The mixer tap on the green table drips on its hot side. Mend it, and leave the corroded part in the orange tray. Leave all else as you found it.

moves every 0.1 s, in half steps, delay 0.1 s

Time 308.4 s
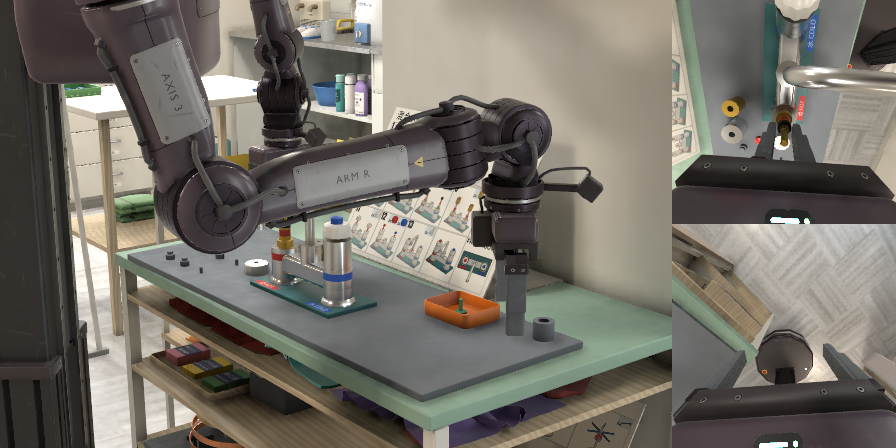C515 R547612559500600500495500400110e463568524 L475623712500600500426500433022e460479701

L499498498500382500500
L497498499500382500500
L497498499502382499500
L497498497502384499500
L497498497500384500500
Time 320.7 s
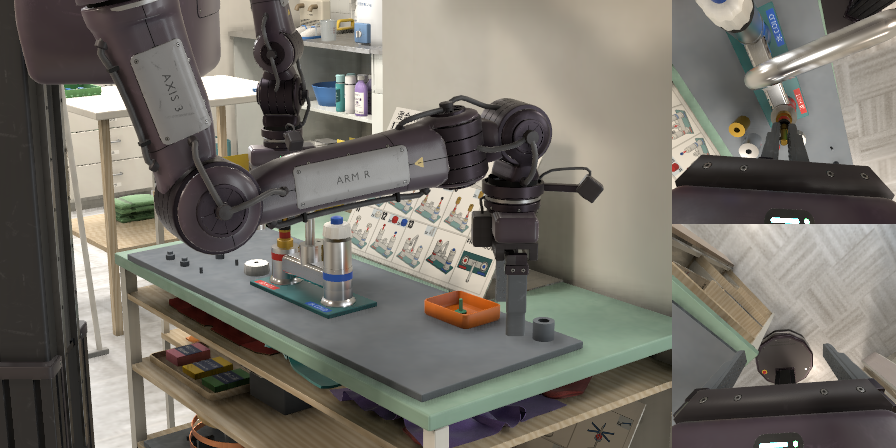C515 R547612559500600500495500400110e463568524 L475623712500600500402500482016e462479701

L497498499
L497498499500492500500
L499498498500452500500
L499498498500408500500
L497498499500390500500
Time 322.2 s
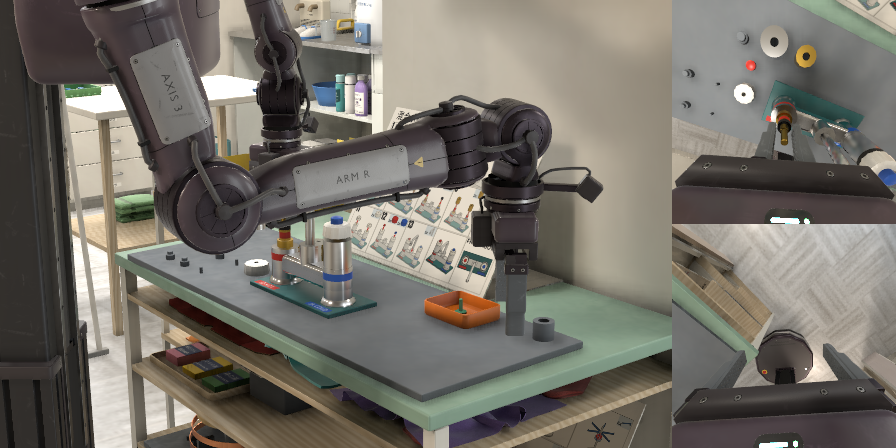C515 R547612559500600500495500400110e463568524 L475623712500600500586500449022e454481702

L497498499500388500500
L497498499500386500500
L499498498500386500500
L497498499500388500500
L497498499500388500500
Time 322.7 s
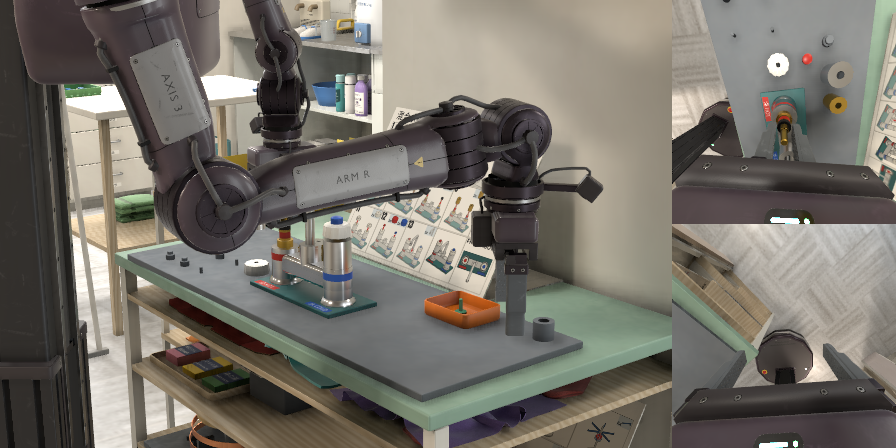C515 R547612559500600500495500400110e463568524 L475623712500600500586500551022e452481702

L497498497500386500500
L498498496500386500500
L498498496500388500500
L497498499500396500478
L497500499500434500500
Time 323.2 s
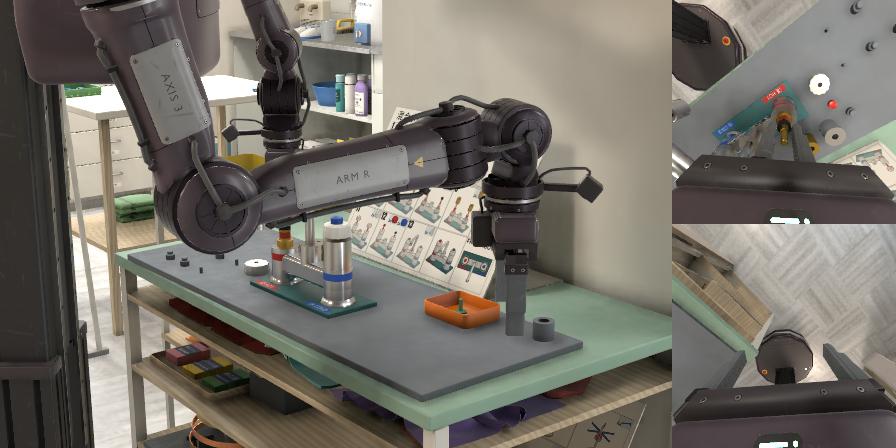C515 R547612559500600500495500400110e463568524 L475623712500600500497500600022e449482703

hold
hold
hold
L499498498502500499500
hold
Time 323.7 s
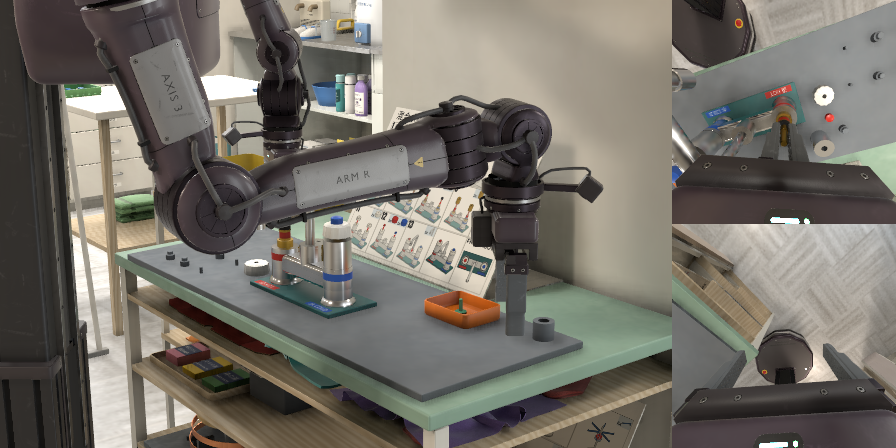C515 R547612559500600500495500400110e463568524 L475623712500600500477500597011e449482703

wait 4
L500498500
hold
hold
L500498500500542500500
L500498500500586500500
L500498500500602500500
L499498498500604500500
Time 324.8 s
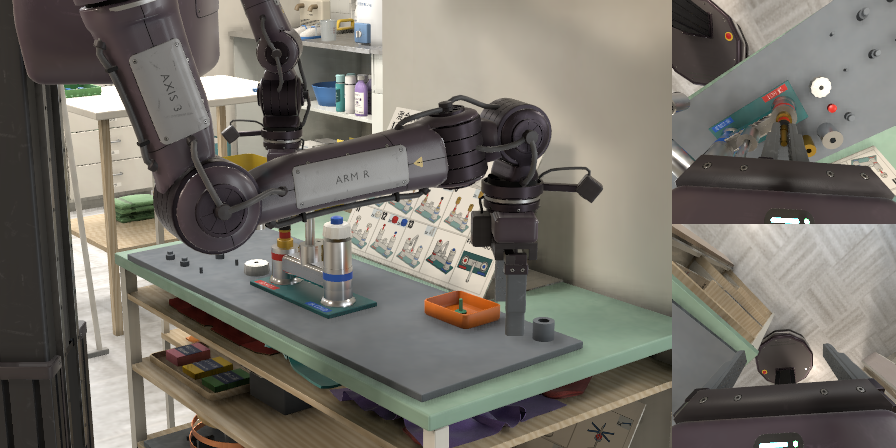C515 R547612559500600500495500400110e463568524 L475623712499600500509500600011e450482703

L499498498499604498500
L499498498499602498500
L499498498500602500500
L499498498500602500500
L499498498500602500500
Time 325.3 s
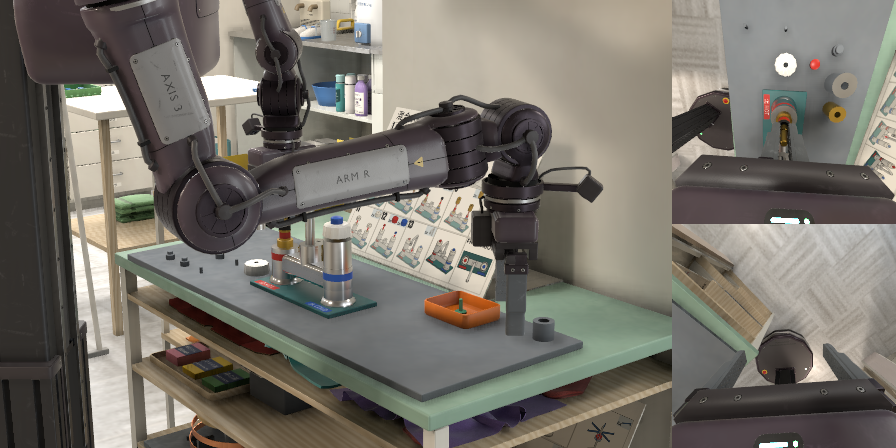C515 R547612559500600500495500400110e463568524 L475623712500600500588500548011e452482703

L499498498502604499500
L499498498502604499500
L499498498500604500500
L499498498500602500500
L499498498499596498500
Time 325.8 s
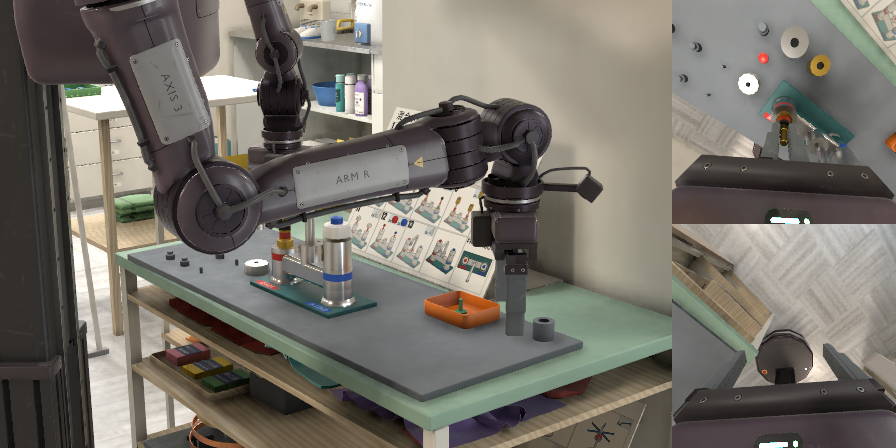C515 R547612559500600500495500400110e463568524 L475623712500600500589500454012e454481702

L498498496500560500500
L497498497500520500500
L497498497
hold
hold
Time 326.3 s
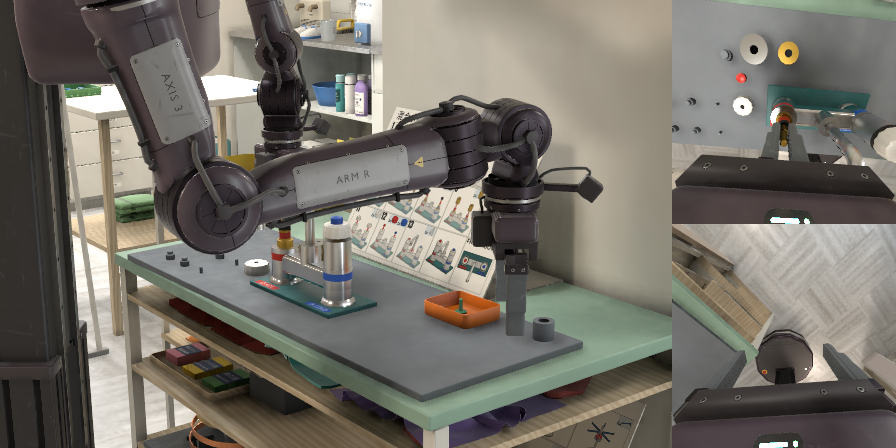C515 R547612559500600500495500400110e463568524 L475623712500600500559500420011e455480702

hold
hold
L494498496
hold
hold
L494498496500500500511
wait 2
L497498497
hold
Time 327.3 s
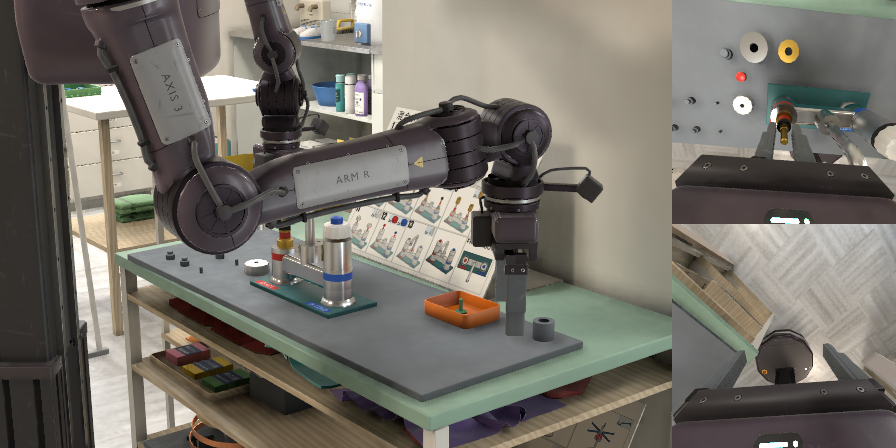C515 R547612559500600500495500400110e463568524 L474623712500600500559500420022e455480702

hold
L497492499500500500524
L497478499
L497460499500498500500
L499444498500494500500e493454488
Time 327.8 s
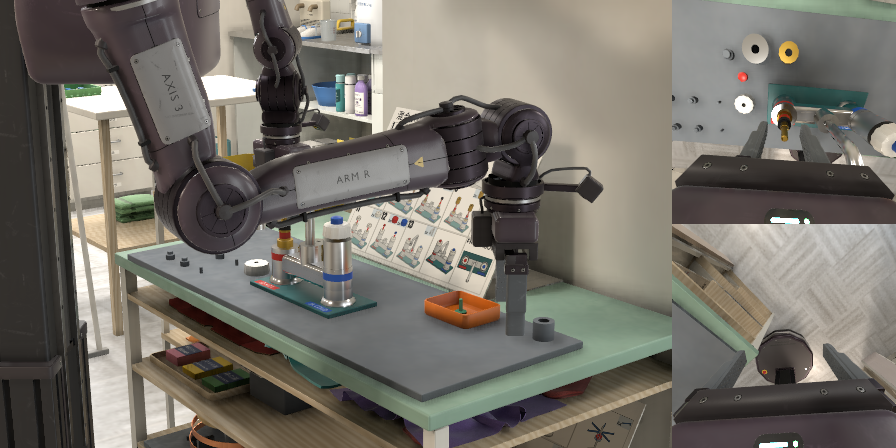C515 R547612559500600500495500400110e463568524 L474620712500600500560500420046e456478702

L509446505500472500500
L526462519500440500500
L546488534500420500500
L562516547500414500500
L564538551500412500500
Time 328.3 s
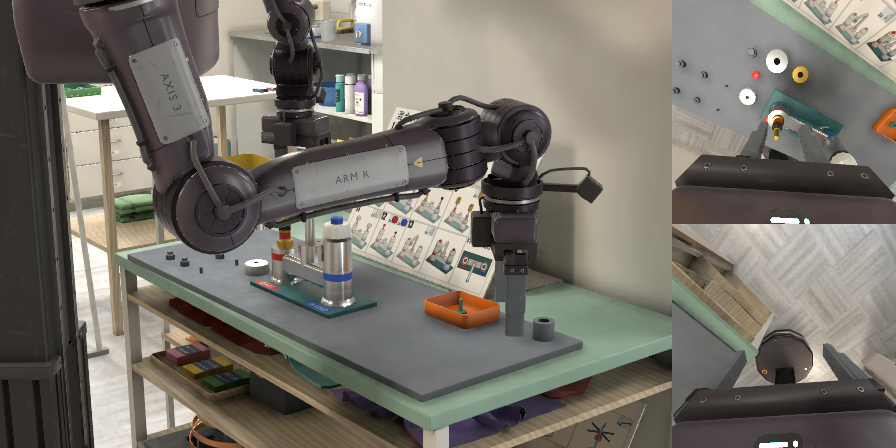C515 R547612558500600500495500400110e463568524 L482612718500600500590500456046e453472700

L560554546500412500500
L548562535502414499500
L532566523502414499500
L516558512502422499500
L503542503502438499500
